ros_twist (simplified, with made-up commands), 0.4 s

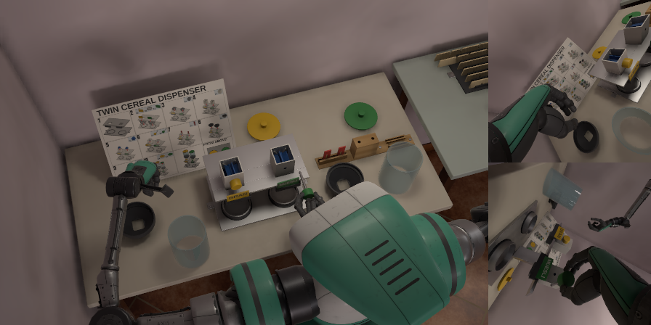R 373 -57 948, 99 -4 -12, 6 99 15, 25, tips 15 26 124, 24 66 126, 6 67 125, -10 43 56, -22 41 51. L 468 374 1067, 0 1 -100, -91 42 0, 11, tips 15 -34 124, 24 -60 126, 6 -60 125, -10 -40 66, -21 -39 59. Base. Camera -319 304 2464, 49 -12 -86, -27 -96 -2

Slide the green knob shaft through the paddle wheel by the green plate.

right_twist: {linear: {x: 0.018, y: 0.063, z: -0.005}, angular: {x: -0.01, y: -0.19, z: 0.10}}
right_gripper: {position: 0.011}
right_thumb: {thumb_x: 0.000, thumb_y: 0.000, thumb_z: 0.000}
right_index: {index_x: 0.000, index_y: 0.000, index_z: 0.000}
right_middle: {middle_x: 0.000, middle_y: 0.000, middle_z: 0.000}
right_ring: {ring_x: 0.000, ring_y: 0.000, ring_z: 0.000}
right_little: {little_x: 0.000, little_y: 0.000, little_z: 0.000}
left_twist: {linear: {x: 0.000, y: 0.000, z: 0.000}, angular: {x: 0.00, y: 0.00, z: 0.00}}
left_gripper: {position: 0.012}
left_thumb: {thumb_x: 0.000, thumb_y: 0.000, thumb_z: 0.000}
left_index: {index_x: 0.000, index_y: 0.000, index_z: 0.000}
left_middle: {middle_x: 0.000, middle_y: 0.000, middle_z: 0.000}
left_ring: {ring_x: 0.000, ring_y: 0.000, ring_z: 0.000}
left_little: {little_x: 0.000, little_y: 0.000, little_z: 0.000}
cmd_vel: {linear: {x: 0.000, y: 0.000}, angular: {z: 0.000}}
